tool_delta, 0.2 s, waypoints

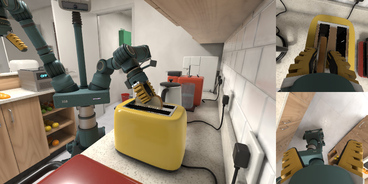R -548 -14 584, 0 100 0, -96 0 -29, 87. L 43 161 505, 50 82 -27, -47 0 -88, 26. Camera 377, 0 26 96, 100 0 0

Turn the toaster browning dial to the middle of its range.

R500500500 L498499495500500500498
